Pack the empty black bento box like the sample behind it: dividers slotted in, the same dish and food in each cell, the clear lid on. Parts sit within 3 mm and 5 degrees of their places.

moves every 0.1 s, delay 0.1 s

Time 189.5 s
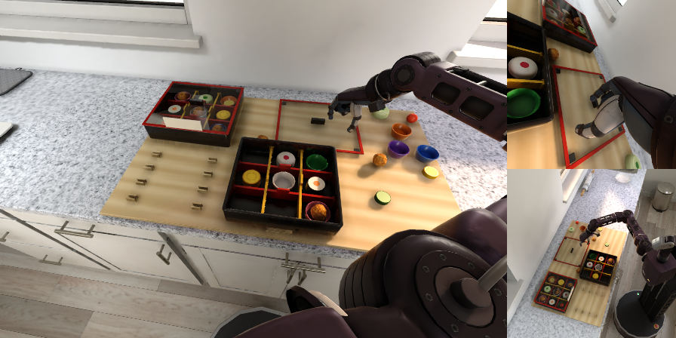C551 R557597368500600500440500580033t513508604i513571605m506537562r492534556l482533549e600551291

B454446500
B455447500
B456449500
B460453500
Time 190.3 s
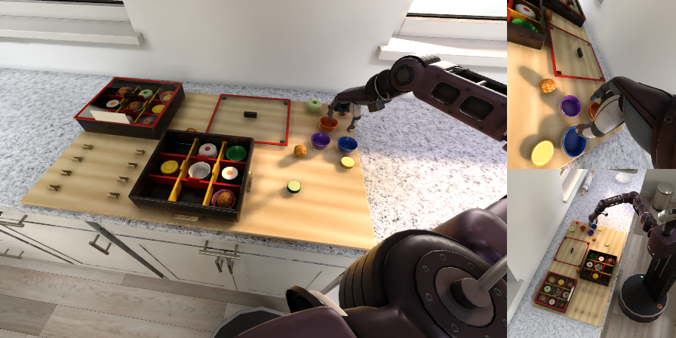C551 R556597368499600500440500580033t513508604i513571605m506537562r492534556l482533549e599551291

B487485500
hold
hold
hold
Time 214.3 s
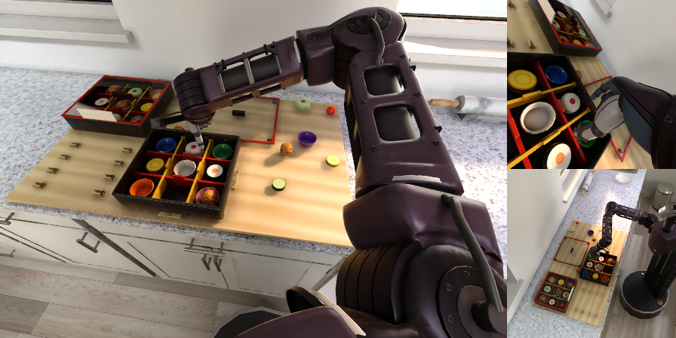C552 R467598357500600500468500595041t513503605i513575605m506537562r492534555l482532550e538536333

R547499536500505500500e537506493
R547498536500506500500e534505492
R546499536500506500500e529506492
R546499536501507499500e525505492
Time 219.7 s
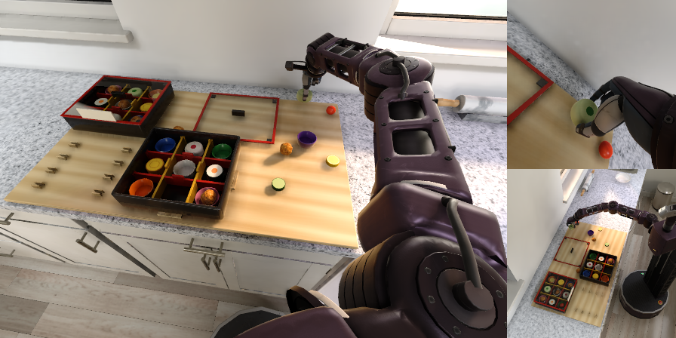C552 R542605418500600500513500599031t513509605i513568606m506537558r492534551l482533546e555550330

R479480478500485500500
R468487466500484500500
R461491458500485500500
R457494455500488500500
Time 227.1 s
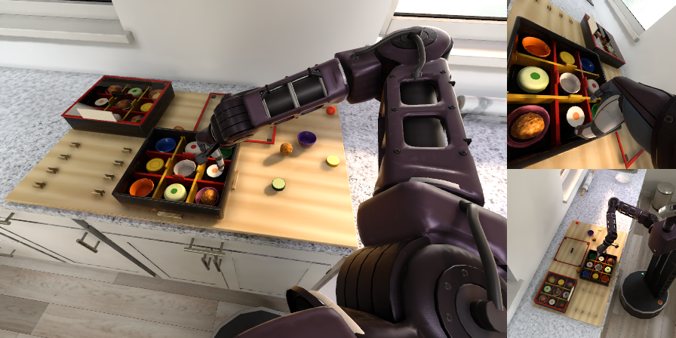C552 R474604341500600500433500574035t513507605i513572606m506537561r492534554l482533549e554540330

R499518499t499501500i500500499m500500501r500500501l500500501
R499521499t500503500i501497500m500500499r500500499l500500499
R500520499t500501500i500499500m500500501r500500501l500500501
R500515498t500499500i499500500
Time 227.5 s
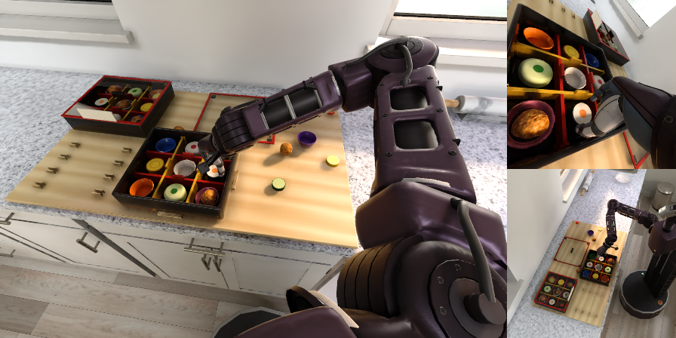C552 R474611341501600500433500574032t513509605i513571605m505537561r492534554l482533549e553543331

R500510499i500501500
R500507499i500501500
hold
R499501499
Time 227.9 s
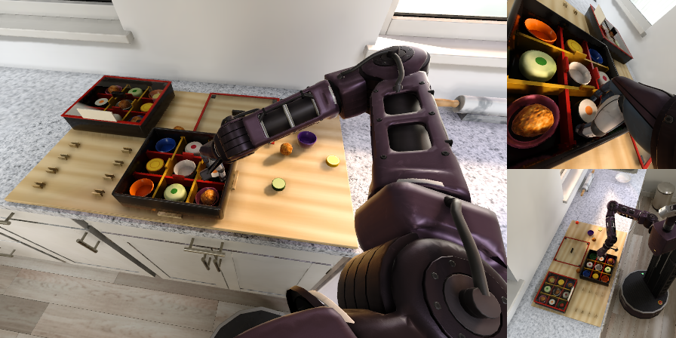C552 R474615341500600500433500574033t513508605i513571606m505537562r492534555l482533550e553546331

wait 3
Rt500504500i500496500
hold
Rt500504500i500496500
Rt500504500i500495500
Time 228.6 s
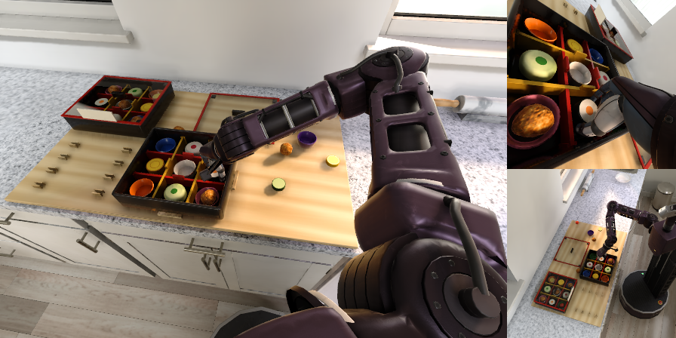C552 R474615341500600500433500574029t513511605i513568606m505537562r492534555l482533550e552547331

Rt500504500i500495500
Rt500502500i500497500
Rt500504499i500496499m500500498r500500498l500500498
Rt500506499i500495499m500500497
Rr500500497
R500498499i501495500m500500497l501500498
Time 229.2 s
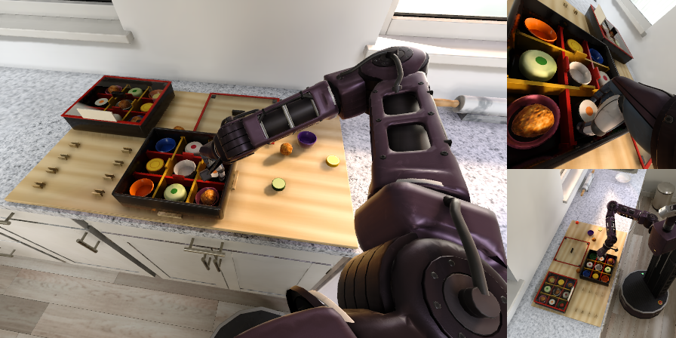C552 R474615341500600500433500574026t513512604i512565605m505537561r492534554l482533548e552547331

R500497499
hold
Rr500501499
hold
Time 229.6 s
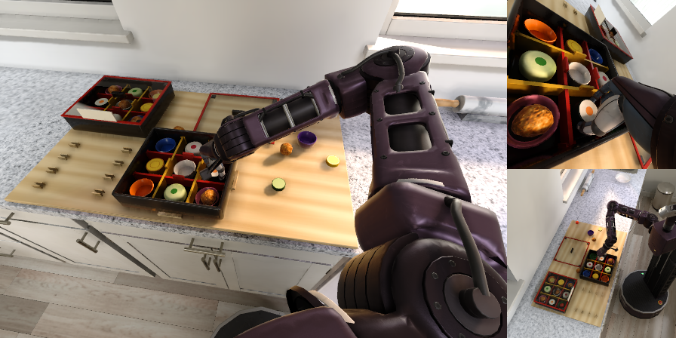C552 R474614341500600500433500574026t513513604i513565606m505537558r492534552l482533547e553546331

hold
R500499497
R501499496
hold
hold
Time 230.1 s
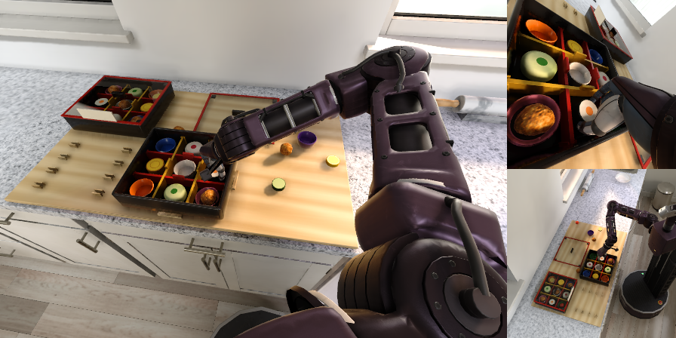C552 R474614340500600500433500574025t513513604i513564606m505537558r492535551l483533547e553546331

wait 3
R500501499
R500502499
Rt501505499i500495499e501499500
hold
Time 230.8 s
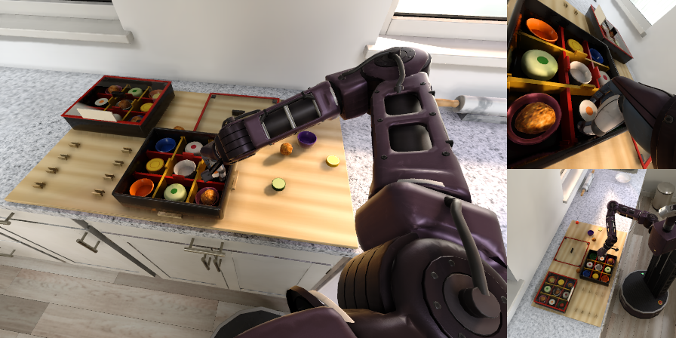C552 R474615340500600500433500574024t513514604i513564606m505537558r492535551l483533547e553547331

hold
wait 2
Rt500502500i500498500
Rt500499500i500501500
Rt500498500i500502500
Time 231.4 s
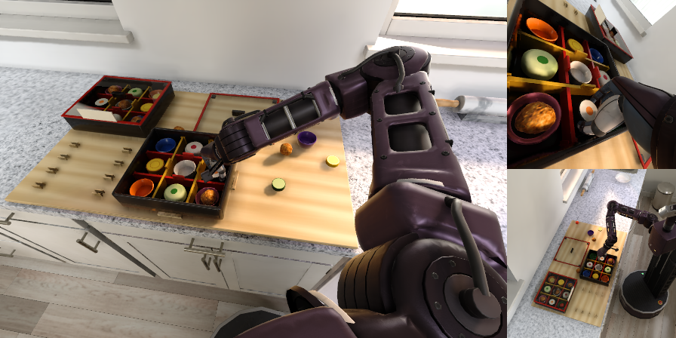C552 R474615340500600500433500574024t513514604i512564605m505537558r492535551l483533547e553546331

Rt500496500i500504500
Rt500494500i500506500m500500501r500500501l500500501
Rt500496500m500500503r500500502
Rm500500503l500500501
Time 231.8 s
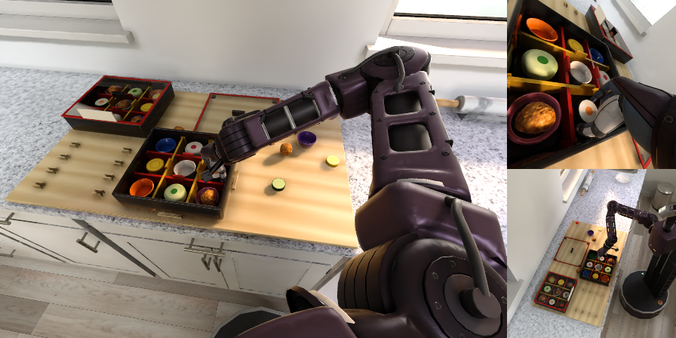C552 R474615340500600500433500574032t513509604i512569605m505537558r492535552l482533547e553546331

Rm500500503r499500502l500500501
R499495499l500500501
R499486499l500500501
R499475498r500500501l500500501
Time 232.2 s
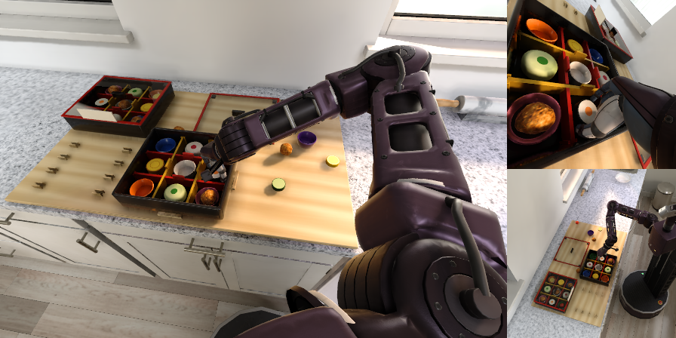C552 R474614340500600500433500574033t513508604i512571605m505537562r491535554l482533548e553546331

R500467498l500500501e506480496
R509466500r500499501
R526471504
R544478507
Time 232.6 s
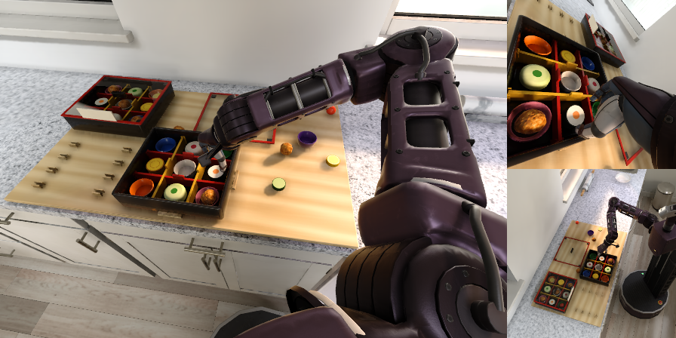C552 R476602340500600501433500574034t513508604i512571605m505537562r491534555l482533549e556540330

R556487509
R559493509
R561497510
R560499509
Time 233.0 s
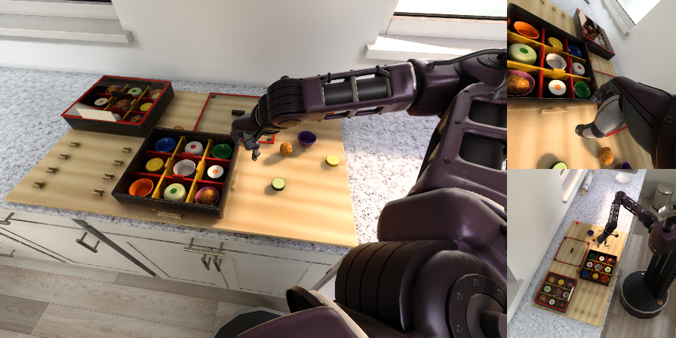C552 R497597344500600500433500574034t513508604i512571605m505537562r491534555l482533549e576542319

R560499510
R560499510
R560499511
R561500510e523524457
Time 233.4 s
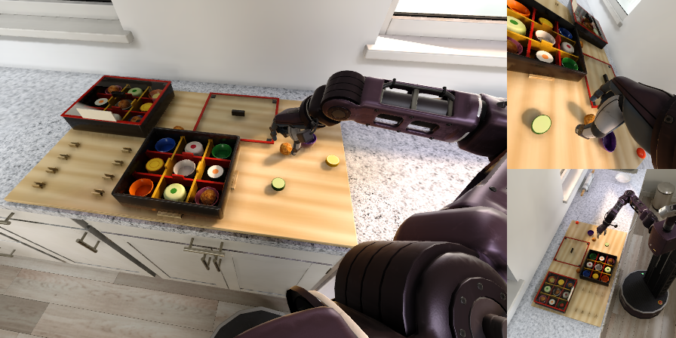C551 R521597348500600500433500574034t513508604i512571605m505537562r491534555l482533549e594551301

R560501510e517522462
R559502510e512521467
R556504510e509516472
R546508508
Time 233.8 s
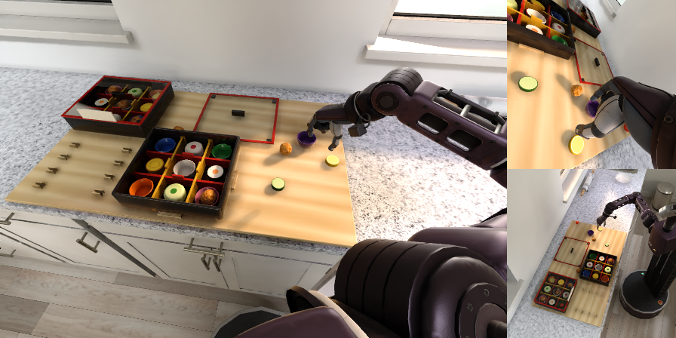C551 R544598352500600500433499574034t513508604i512571605m505537562r491534555l482533549e601560286

R529515505
R513517503
R503514501
R500508500
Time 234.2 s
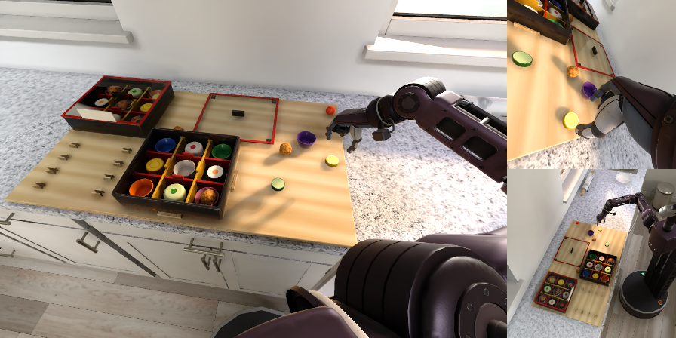C551 R555603354500600500433500574034t513508604i512571605m505537562r491534555l482533549e603563280

R499503500500500500500
hold
hold
hold
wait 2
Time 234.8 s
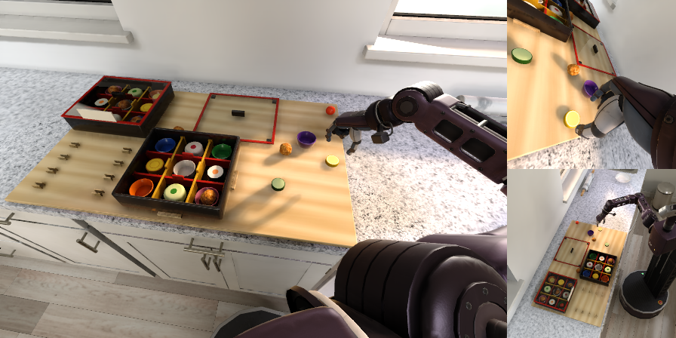C551 R555604355500600500433500574034t513508604i512571605m505537562r491534555l482533549e603563280

hold
R498500500
hold
R498500500
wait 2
R499508500t500505500i501496500
R500517501499500500500t500506500i501495500m500500498r500500498l501500499
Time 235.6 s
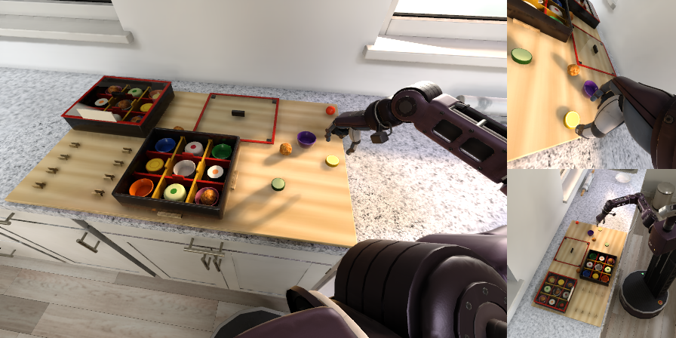C551 R555605355500600500433500574033t513508604i512571605m505537562r491534555l482533549e603563280

R500525501t500504500i500497500m500500501r501500500l501500500e499504501
R500528501t500499500i499500500m500500501r500500501l500500501
R500526500r500500501
R500521500i500501500
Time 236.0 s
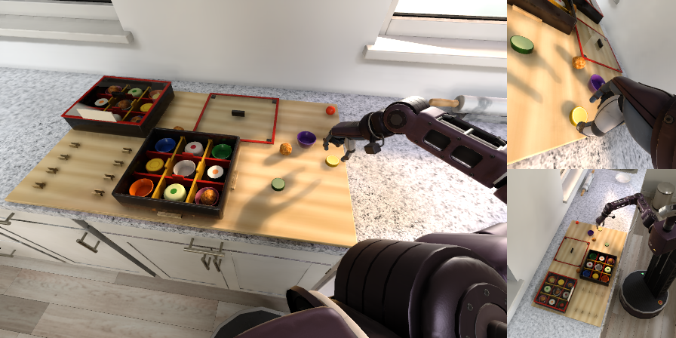C551 R555614355500600499433500574028t513511604i513567605m505537562r492534555l482533550e603564281

R499514500
R498510499
hold
hold
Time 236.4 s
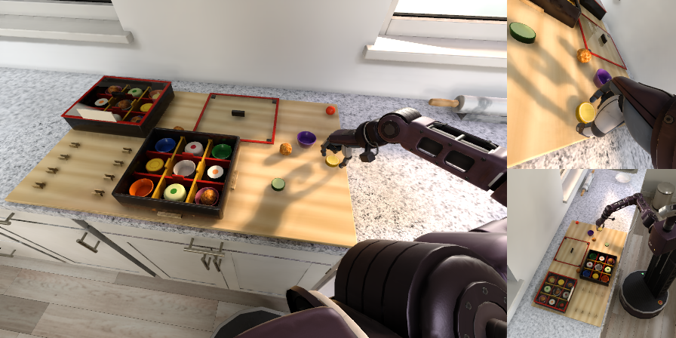C551 R555620355500600499433500574029t513510604i513568605m505537562r492534556l482533550e602564282

hold
hold
R499500500
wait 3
Rt500506500i500495500
hold
Ri500495500
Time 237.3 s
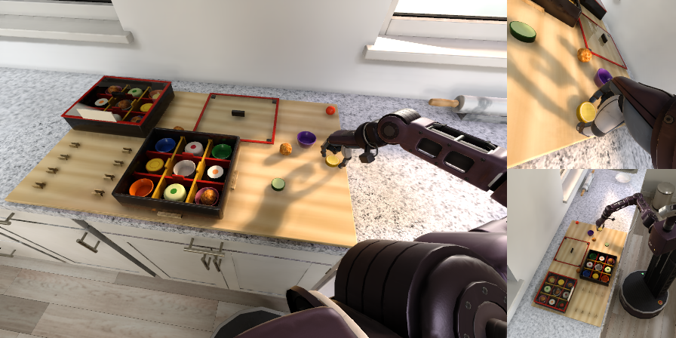C551 R555620355500600500433500574026t513513604i513565605m505537562r492534556l482533550e602564282

Rt500504500i500495500
Ri500498500
Ri500497500m500500499r500500499l501500499
R499499500i500496499m500500497r500500498l501500498
R499498500t500504499i500494499r500500497
R499493500m500500497l500500498
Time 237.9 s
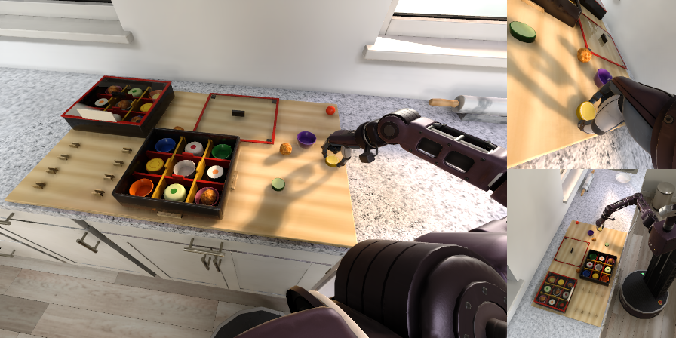C551 R555620355500600500433500574021t513515604i512562605m505537560r492534554l482533549e602564282

R499487499t500505500i501496500r500500498l500500498
R499480499t500505500m500500498r500501498
R499475499
R499472500e501501497
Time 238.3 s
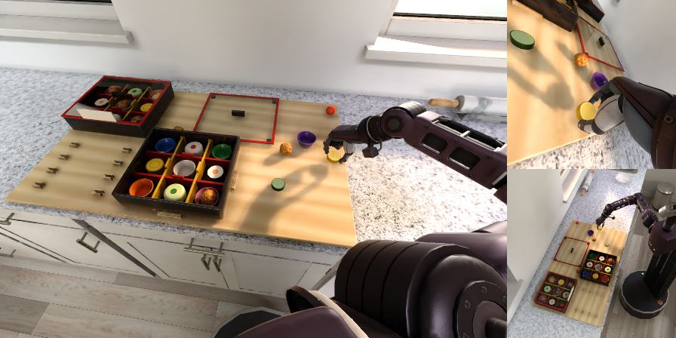C551 R555614355500600500433500574020t513516604i513562606m505537558r492534551l482533547e603563281

R499470500e500502499
R490470498
R475472495
R459479491
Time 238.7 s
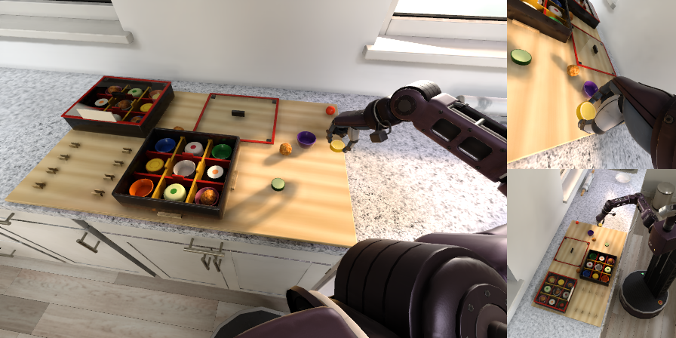C551 R553603355500600500433500574020t513516605i513562606m505537557r492534551l482533547e602564281

R447486489
R441492487
R439496487
R438498487
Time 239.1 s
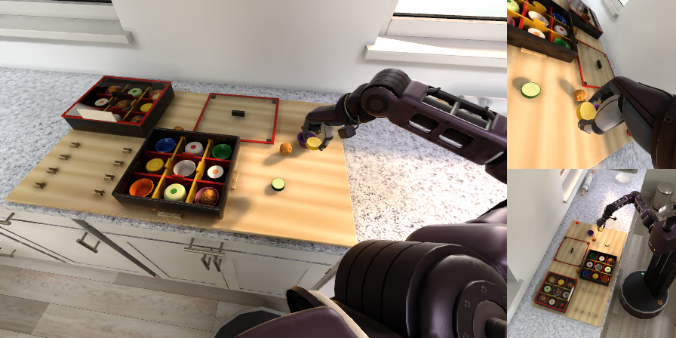C551 R534598351500600500433501574020t513516605i513562606m505537557r492534551l482533547e600558289

R438498487
R439498486
R438498486e463473544
R438499486
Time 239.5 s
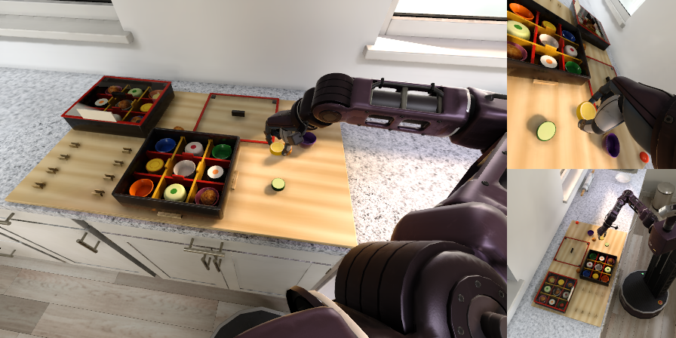C552 R510597345500600499433501574020t513516605i513562606m505537557r492534551l482533547e591550304

R439499487501500500500
R438500486
R439500486
R439500486e437486529
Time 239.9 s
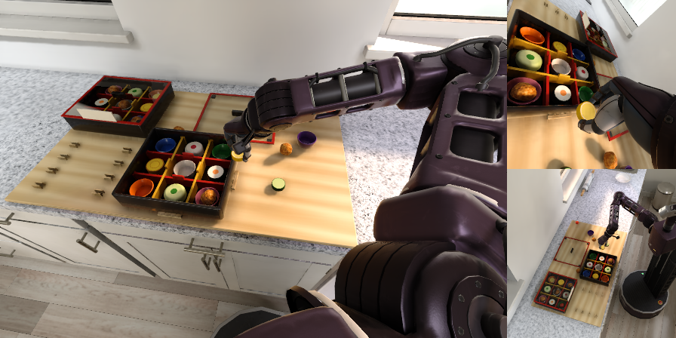C552 R487597341501600500433501574020t513516605i513562606m505537557r492534551l482533547e572539321

R439499486500500501500e436488523
R439499486e435490517
R439499486e436495512
R439499486e435495506
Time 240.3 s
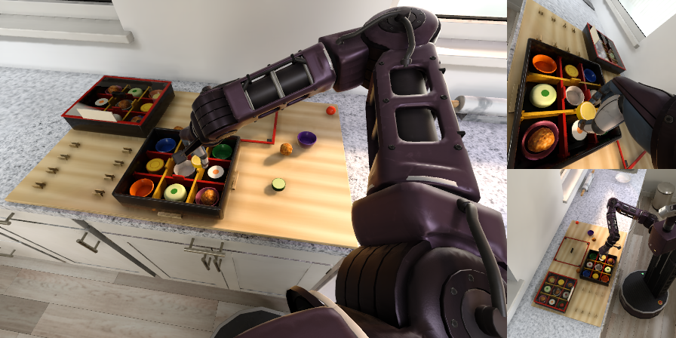C552 R464597336500600500433500574020t513516605i513562606m505537557r492534551l482533547e547535331

R439500486
R440500486
R443501486
R453505488t502504499
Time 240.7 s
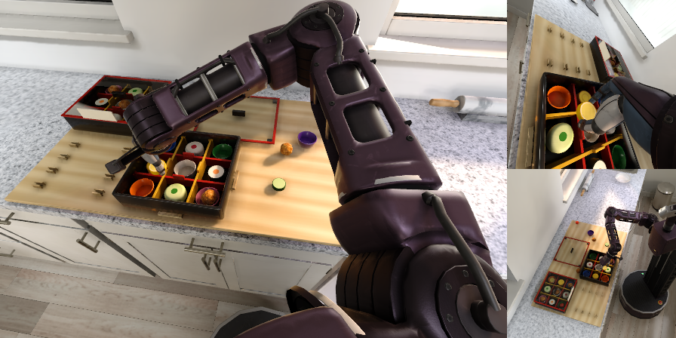C552 R441597331501600500433501574020t513516605i513562606m505537557r492534551l482533547e523534332

R468510491e468508494
R483513495e481507496
R494511498
R499507499t499504500
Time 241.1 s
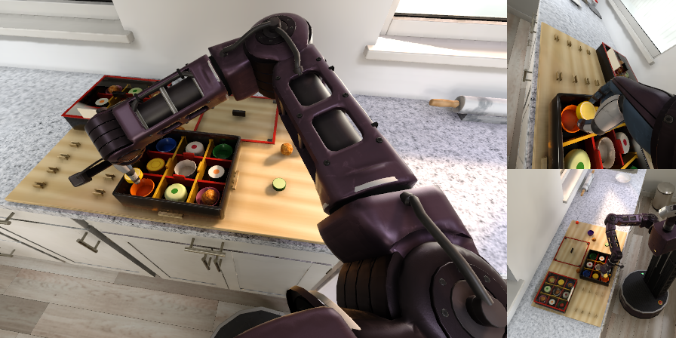C552 R430602328501600500433500574020t514516604i513562606m505537557r492534551l482533547e508536330

hold
hold
hold
hold
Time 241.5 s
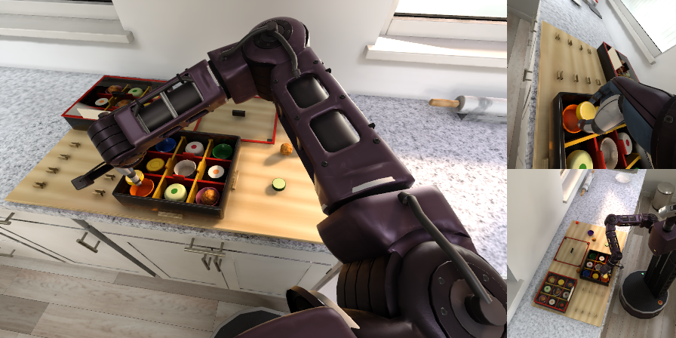C552 R430603328500600500433500574020t513516605i513562606m505537557r492534551l482533547e508538330

hold
hold
hold
R500500498
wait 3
R501507498
R501515498
R501520498
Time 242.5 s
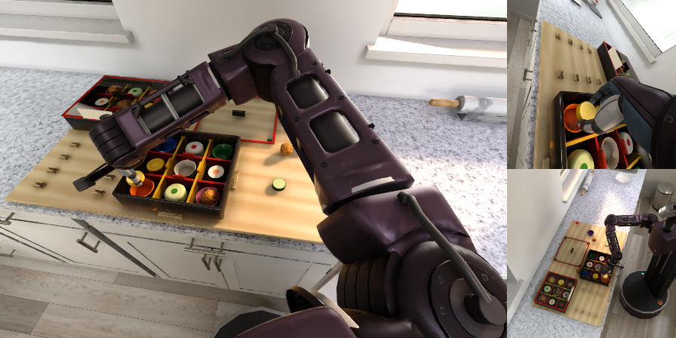C551 R430604328500600500433500574020t513516605i513562606m505537557r492534551l482533547e508538330

R500519499
R500514498
R499509498
R499504498
